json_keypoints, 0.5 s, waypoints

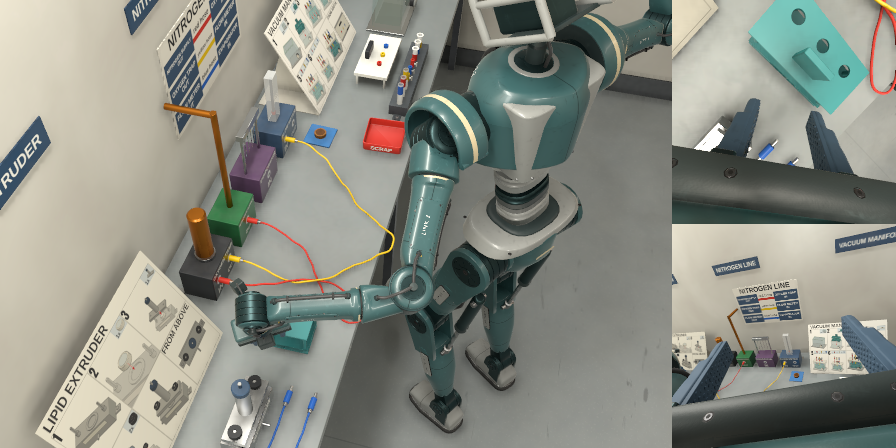R 262 -333 658, 64 76 -7, 76 -64 3, 110. L 68 663 126, 22 -24 -94, -37 -92 15, 48. Base. Camera -687 1049 1497, 51 -39 -77, -61 -79 -1
{"right": {"points": [184.3, -424.2, 666.5, 212.0, -291.0, 656.3, 311.4, -374.8, 659.7]}, "left": {"points": [41.4, 691.7, 239.2, 55.4, 631.8, 130.7, 80.7, 694.0, 120.9]}, "base": [0.0, 0.0, 0.000]}

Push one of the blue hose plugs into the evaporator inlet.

{"right": {"points": [184.4, -424.4, 666.7, 212.1, -291.1, 656.5, 311.4, -375.0, 659.9]}, "left": {"points": [-82.7, 692.8, 200.6, -91.8, 644.8, 85.9, -39.6, 688.2, 83.7]}, "base": [-0.1, -0.1, 0.000]}
